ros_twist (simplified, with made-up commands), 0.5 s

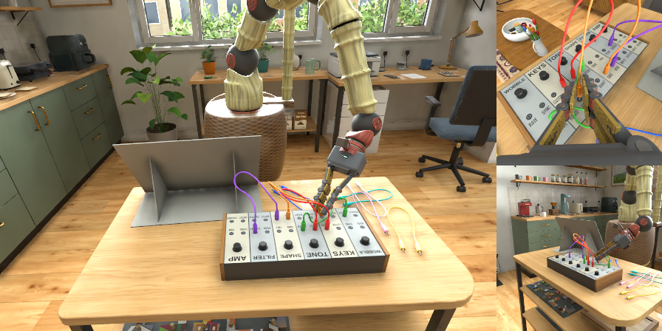R 589 199 100, 54 -55 -64, -71 -70 1, 11. Base. Camera 1210 -8 576, -88 1 -48, 3 100 -4

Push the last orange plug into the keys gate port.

twist: {linear: {x: -0.002, y: 0.002, z: 0.002}, angular: {x: 0.40, y: 0.41, z: 0.00}}
gripper: {position: 0.007}
cmd_vel: {linear: {x: 0.000, y: 0.000}, angular: {z: 0.000}}
